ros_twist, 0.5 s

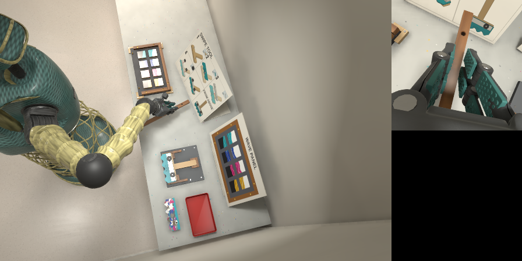R 677 -168 137, 59 20 -78, 31 -95 0, 17. Base. Camera 552 -790 1601, 14 30 -94, 97 -24 7

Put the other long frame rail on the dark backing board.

twist: {linear: {x: -0.087, y: 0.223, z: 0.000}, angular: {x: 0.00, y: -0.01, z: 0.70}}
gripper: {position: 0.009}
cmd_vel: {linear: {x: 0.000, y: 0.000}, angular: {z: 0.000}}
